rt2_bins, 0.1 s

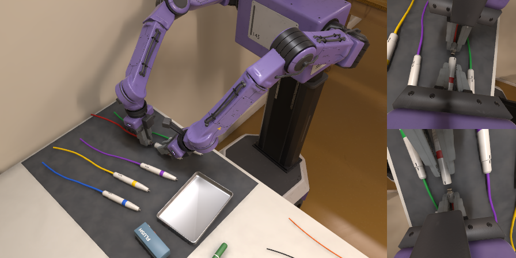R 629 -69 23, -4 14 -99, 96 28 0, 15. L 606 3 27, 20 -68 -71, -96 -28 0, 17. Camera 1019 645 962, -43 -51 -74, -76 65 -1

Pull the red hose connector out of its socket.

0 128 128 128 128 128 128 254 128 128 128 128 128 128 254
